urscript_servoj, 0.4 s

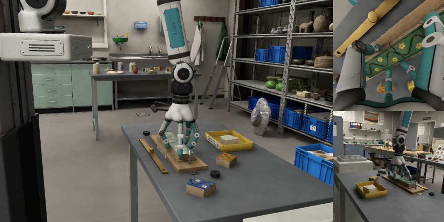R joints -1 56 111 0 14 -15, 497 5 44, -2 0 -100, 96 26 -2, 66, tips 0 -41 147, 102 -33 137, 24 33 147, -24 33 147, -102 -33 138. Torso joints 852. Base. Camera 406 -988 397, 4 97 -23, 100 -4 2
servoj([-0.0100, 0.9808, 1.9427, -0.0011, 0.2389, -0.2542])
rq_move(148)
set_thumb([0.000, -0.041, 0.147])
set_index([0.102, -0.033, 0.137])
set_middle([0.024, 0.033, 0.147])
set_ring([-0.024, 0.033, 0.147])
set_little([-0.102, -0.033, 0.138])
set_torso([0.852])
set_base([0.000, 0.000, 0.0000])

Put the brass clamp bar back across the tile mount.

servoj([-0.0104, 0.9173, 1.9911, -0.0062, 0.2345, -0.2484])
rq_move(146)
set_thumb([0.000, -0.042, 0.147])
set_index([0.111, -0.036, 0.130])
set_middle([0.025, 0.034, 0.147])
set_ring([-0.024, 0.034, 0.147])
set_little([-0.112, -0.036, 0.130])
set_base([0.000, 0.000, 0.0001])
